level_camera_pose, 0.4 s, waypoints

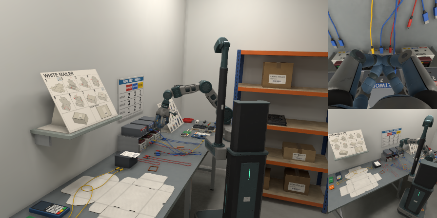R -13 557 2080, -20 98 8, -92 -16 -36, 4, tips 0 -12 155, 10 0 154, 0 11 155, -10 0 154. Base. Camera 731, 1 20 98, 100 -3 0
R497639770480598508408484464004t500500500i500500500m500500500r500500500 B500500500

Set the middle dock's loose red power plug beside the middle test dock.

R498648745473595514407478470007t500497501i503500501m500501501r497500501
